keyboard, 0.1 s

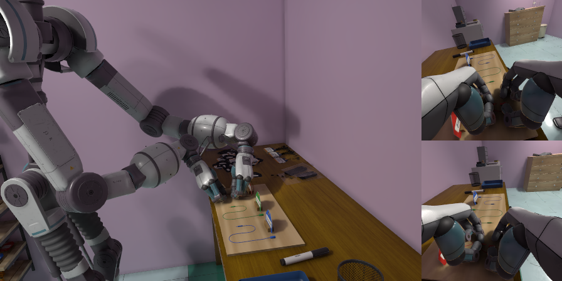R 10 527 1007, 58 81 -1, -7 4 -100, 6, tips 24 39 133, 26 77 135, 9 54 92. L 43 528 1008, -36 93 -7, -21 -1 98, 0, tips 21 -49 132, 28 -65 136, 9 -56 79. Base. Camera 535, -2 28 96, 100 8 0

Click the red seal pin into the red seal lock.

R> z3
